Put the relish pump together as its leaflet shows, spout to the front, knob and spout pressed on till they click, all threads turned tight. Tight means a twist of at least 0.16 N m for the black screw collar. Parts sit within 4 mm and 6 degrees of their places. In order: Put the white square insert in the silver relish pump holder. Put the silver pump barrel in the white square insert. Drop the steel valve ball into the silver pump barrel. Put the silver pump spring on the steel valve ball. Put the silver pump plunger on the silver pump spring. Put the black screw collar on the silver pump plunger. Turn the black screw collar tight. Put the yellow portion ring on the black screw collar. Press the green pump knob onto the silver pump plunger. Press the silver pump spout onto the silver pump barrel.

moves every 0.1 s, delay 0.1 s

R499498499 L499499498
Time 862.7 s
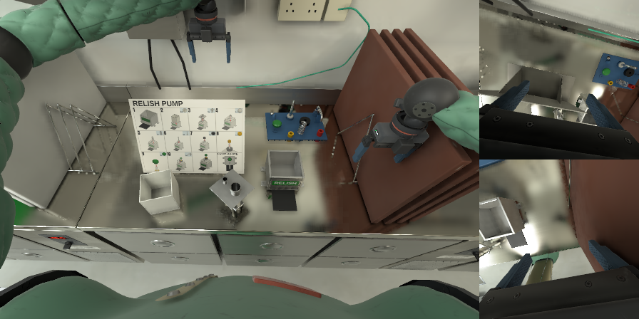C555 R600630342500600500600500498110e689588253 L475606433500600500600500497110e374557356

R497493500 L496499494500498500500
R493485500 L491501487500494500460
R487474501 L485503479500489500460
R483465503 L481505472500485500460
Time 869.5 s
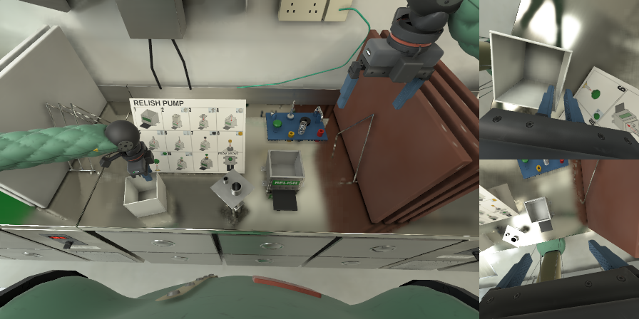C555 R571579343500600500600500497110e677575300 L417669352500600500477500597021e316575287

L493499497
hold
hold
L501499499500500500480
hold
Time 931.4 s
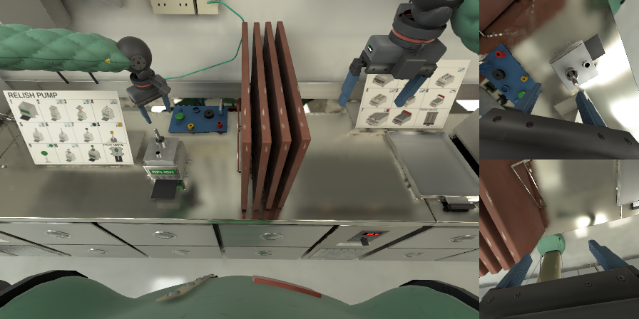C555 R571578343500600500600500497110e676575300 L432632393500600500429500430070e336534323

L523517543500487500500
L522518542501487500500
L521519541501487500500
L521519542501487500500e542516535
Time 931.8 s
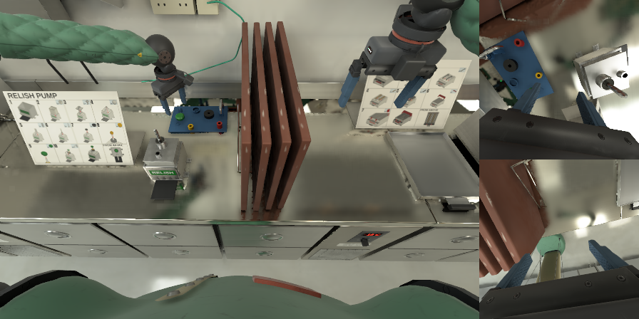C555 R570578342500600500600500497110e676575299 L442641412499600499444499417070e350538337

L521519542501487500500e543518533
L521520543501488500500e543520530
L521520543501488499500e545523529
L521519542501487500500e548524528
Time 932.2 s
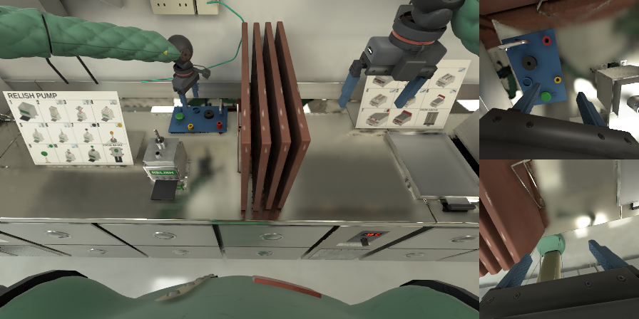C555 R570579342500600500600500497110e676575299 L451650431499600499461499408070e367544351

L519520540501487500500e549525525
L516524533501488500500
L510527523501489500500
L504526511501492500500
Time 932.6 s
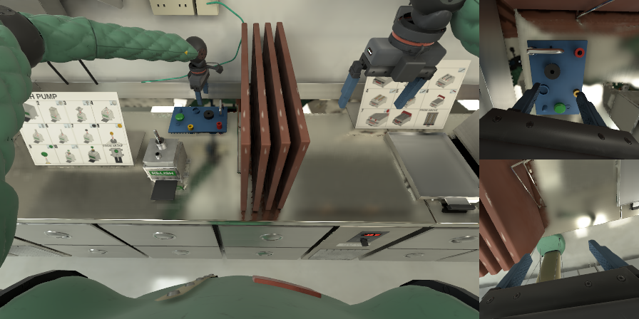C555 R570579342500600500600500497110e676575298 L460661449500600499480499402070e384553360

L499519503502495500500
L498510499
hold
L499498499500500500500
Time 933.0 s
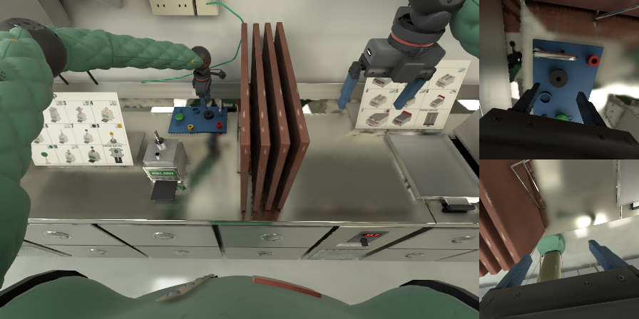C555 R570579342500600500600500497110e676575298 L461670452500600500488500401070e389559361

hold
hold
hold
hold
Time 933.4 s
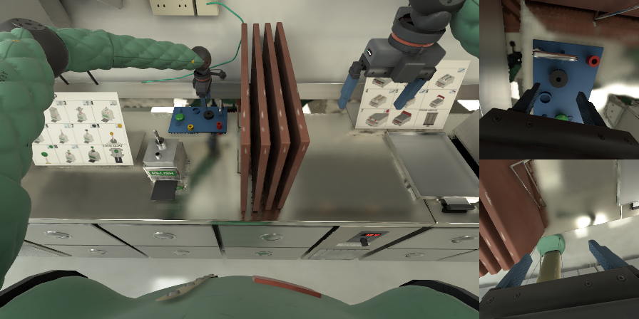C555 R570579342500600500600500497110e676575298 L462670452500600500488500401070e390559362

hold
hold
hold
L498498498
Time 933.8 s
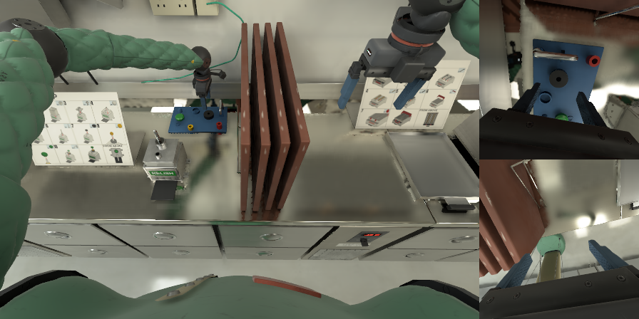C555 R570579342500600500600500497110e676575298 L462670452500600500488500401070e390559362

hold
hold
hold
L499510499
L499522499
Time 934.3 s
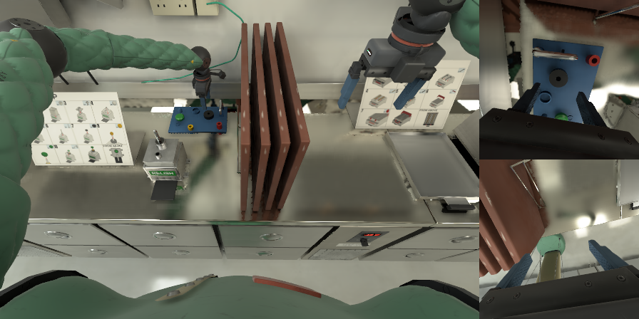C555 R570579342500600500600500497110e676575298 L461670452500600500488500401070e389559362

L498533499
L498536499
L499531498
L500520499
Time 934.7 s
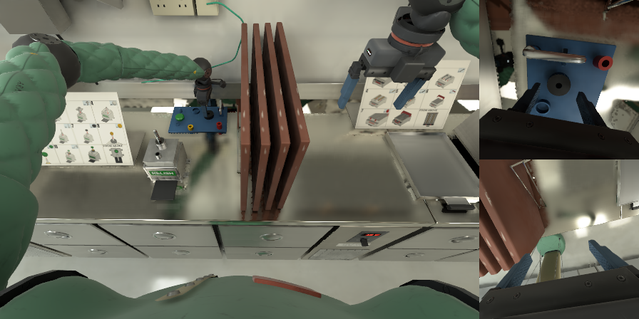C555 R570579342500600500600500497110e676575299 L461683452500600499488499401070e393568362

L499510498
hold
hold
L499498499500500500472
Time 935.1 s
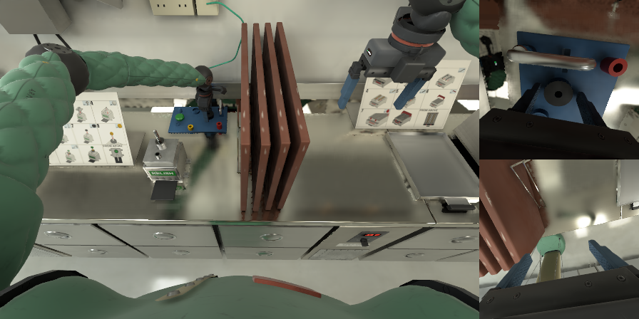C555 R570579342500600500600500497110e676575298 L461689452500600500488500401070e394572362

hold
hold
hold
hold
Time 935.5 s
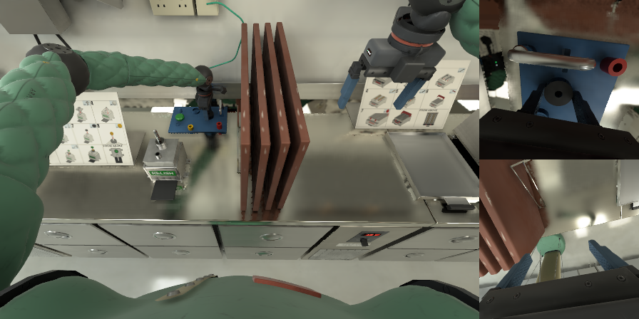C555 R570579342500600500600500497110e676575299 L461689452500600500488500401048e395572362

hold
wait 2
L499488499
L498477498
L496465495
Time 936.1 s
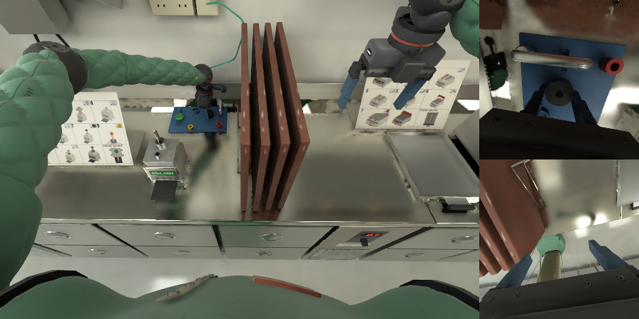C555 R570579342500600500600500497110e676575298 L461686452499600500488500401048e394571362

L495457489
L492454483e484473496
L487457475
L483462469
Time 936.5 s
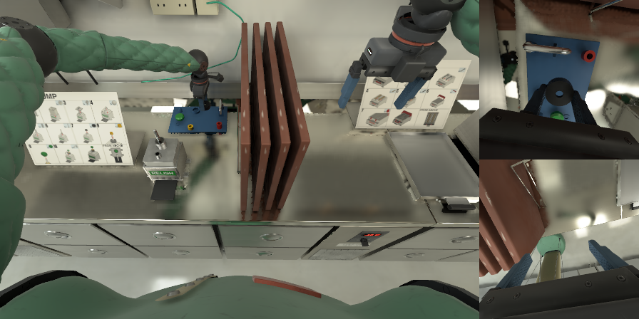C555 R570578342500600500600500497110e676574299 L458668447500600500488500401048e385558360

L481468464
L479472460
L479475459
L479475458
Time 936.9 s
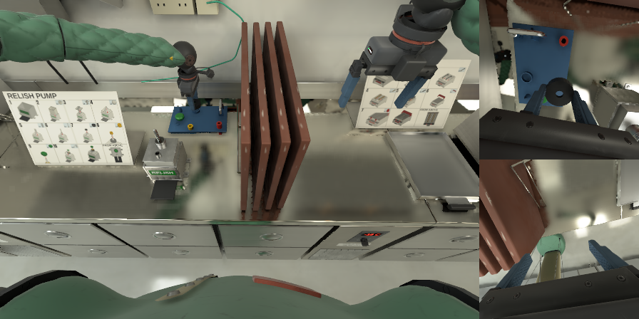C555 R570578342500600500600500497110e676575299 L451654431500600500488500401048e369546352

L479476459e473487480
L479475459e471487477
L479475459e472490476
L478475458e472489474
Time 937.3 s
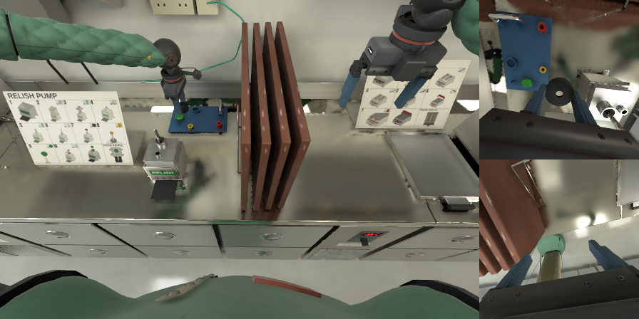C555 R570579342500600500600500497110e676575299 L442644414500600500488500401048e354539341

L479476458e473490473
L479474459e474492472
L479476459e476494472
L481478461e478496473
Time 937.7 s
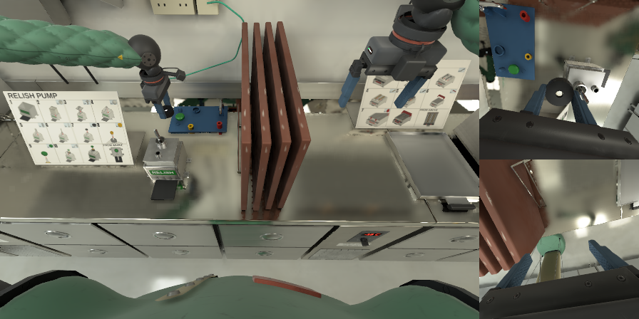C555 R570578342500600500600500497110e676575299 L433633396500600500488500401048e340533327

L484483467500500500500e481499476
L487494475e489502485
L491506481
L495514490
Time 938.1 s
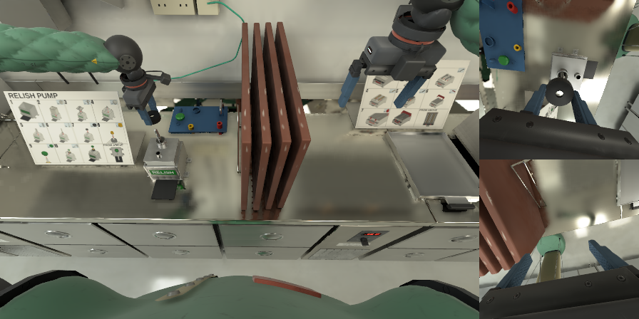C555 R571578343500600500600500497110e677575300 L427628384500600501488501401048e330532314

L499515496
L500509499
hold
L500498498
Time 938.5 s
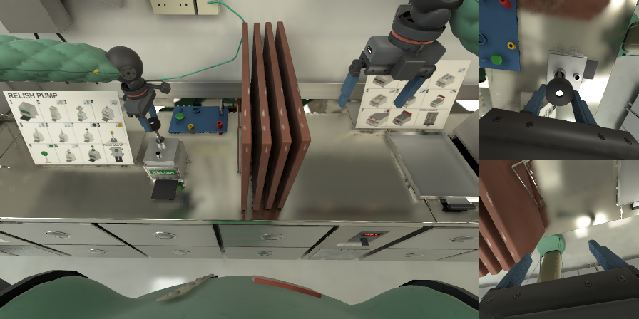C555 R570578343500600500600500497110e676575299 L426634382500600500488500401048e329535313

hold
hold
hold
L501499500
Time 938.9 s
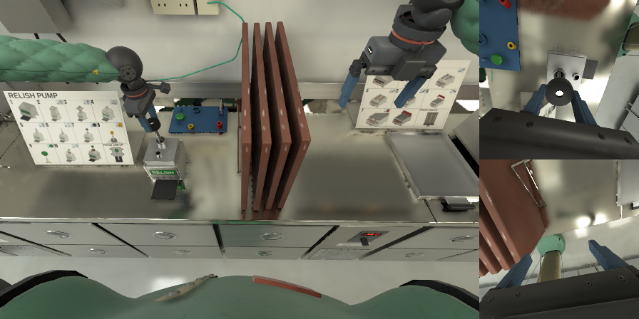C555 R571578343500600500600500497110e677575300 L426634382500600500488500401048e329535313

L502499500
hold
hold
hold
hold
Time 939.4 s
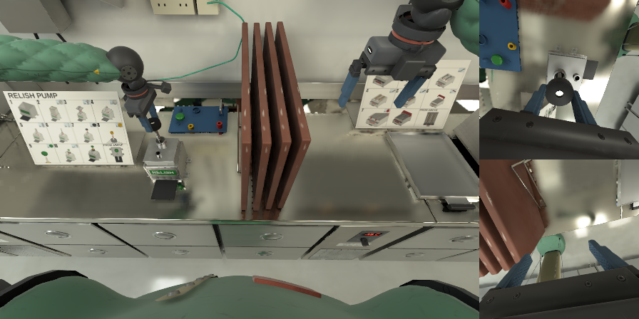C555 R571578342500600500600500497110e676575299 L426634382500600500488500401048e329535313

hold
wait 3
L500507498
L499514498
L499515498
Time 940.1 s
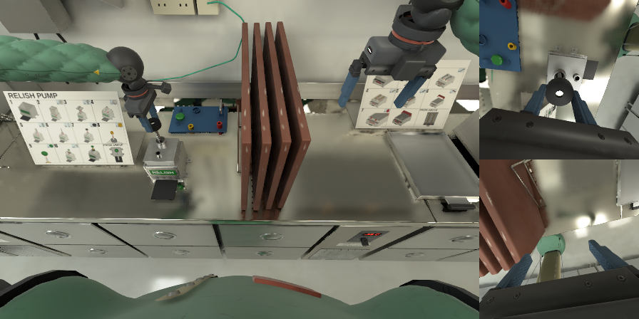C555 R571578343500600500600500497110e676575300 L426635382500600500488500401048e329535314

L499511499e505503508
L500509499e505502508
L500507498e507503509
L500504498
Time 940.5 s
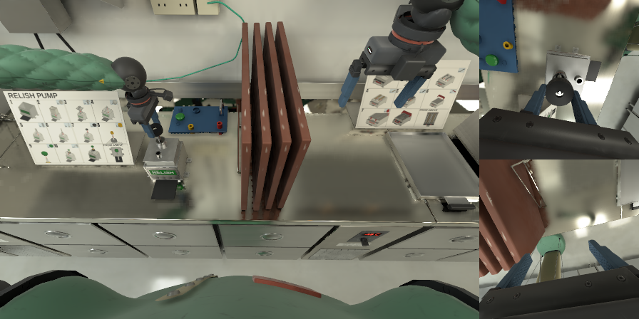C555 R571578343500600500600500497110e677575299 L426641382500600500488500401048e330537315

L500500499
hold
hold
Re499499500 L500508498e506501509
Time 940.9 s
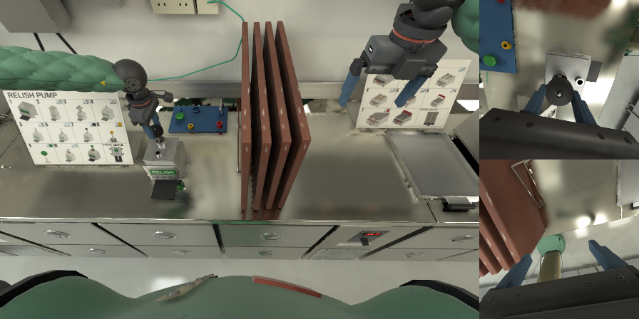C555 R570578343500600500600500497110e676574300 L426642382500600500488500401048e330537315

L500517498e509504513
L500518499
L500517499
L500511499
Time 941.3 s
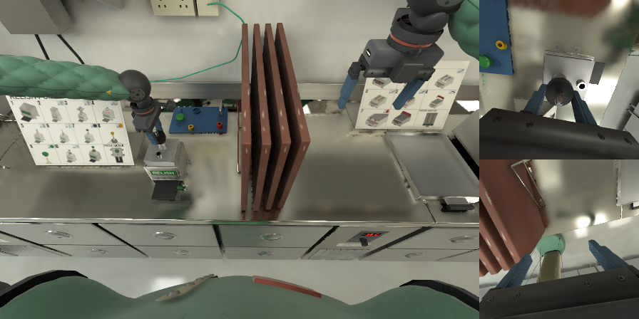C555 R571579343500600500600500497110e677575299 L426650382500600500488500401048e331540318

L500509499
hold
L500503498
hold
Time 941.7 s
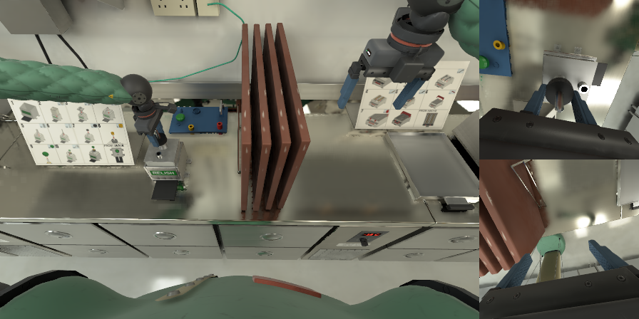C555 R571579343500600500600500497110e677575300 L426653382500600501488501401048e332542318

hold
L500503499499512500500
L500500499500527500500e506500507
L500500498500540500500
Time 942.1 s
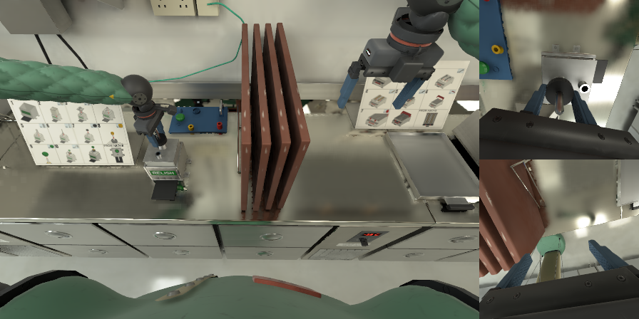C555 R570579343500600500600500497110e676575299 L426654382500600500476500403048e332542319

L500501498500549500500e507498508
L500501498500554500500
L500501498500556500500e505497507
L500501497500554500500
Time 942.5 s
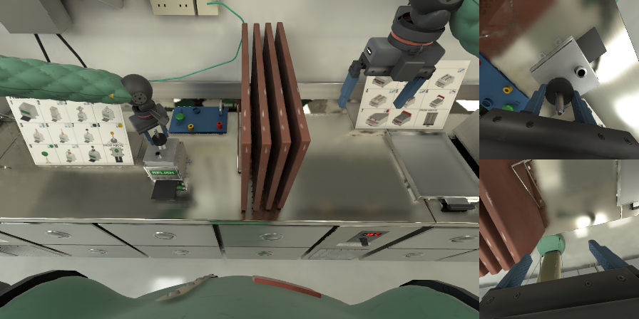C555 R570579343500600500600500497110e676575299 L426653382500600500416500445048e332540319

L499501497500554500500e507496508
L499501497499554500500
L499501497500554500500
L498501497500555500500e506497507
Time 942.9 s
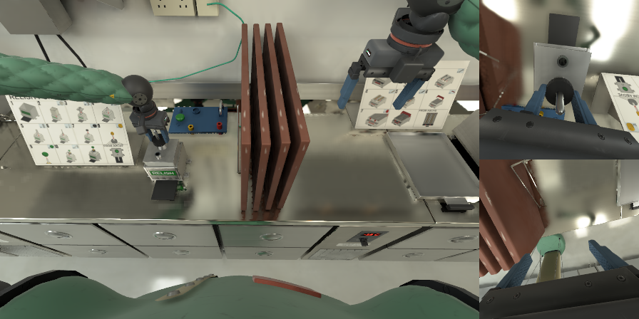C555 R570579343500600500600500497110e676575299 L426654382500600500403500524048e333538320

L498501498500555501500
L498501498500555501500
L498501498500555500500e506497507
L497501498500554501500
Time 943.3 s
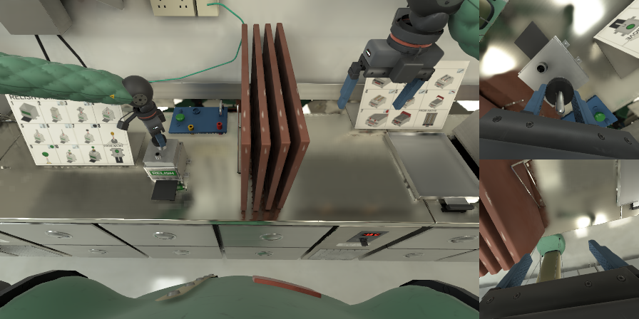C555 R570579343500600500600500497110e676575299 L426654382501600500452500588048e334537321

L497501499500555501500e507497508
L497501499500554500500
L497501500500555500500e506497507
L497501500501553501500
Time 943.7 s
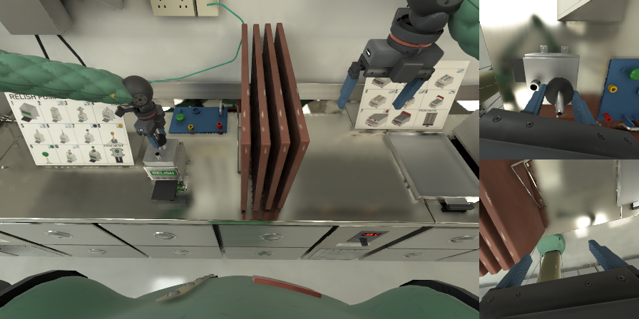C555 R570579343500600500600500497110e676575299 L426654382501600500532500595048e334535322

L497501500501553500500e502510503
L497501501501554500500
L497501500501555500500
L498501501501554500500
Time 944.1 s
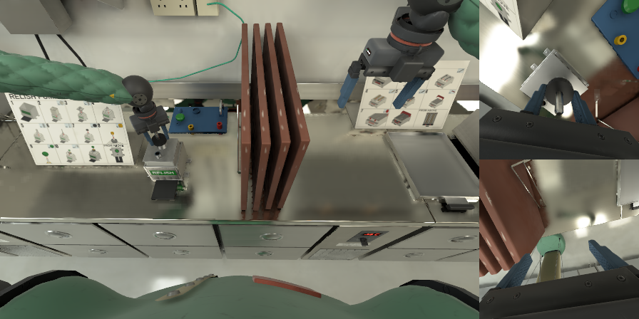C555 R570579343500600500600500497110e676575300 L426654382500600500591500542048e334536321

L499501500501554500500
L499501500501553500500e506498507
L499501500500552500500
L500501500500541500500e502506504
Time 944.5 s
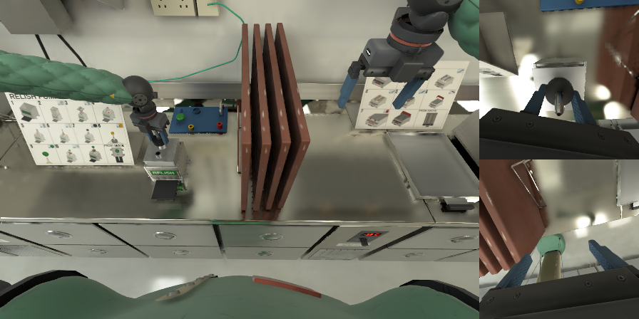C555 R571579343500600500600500497110e677575300 L426654382500600500593500463048e335535322

L500501500501526500510e498514500
L500500499500513500500
hold
hold
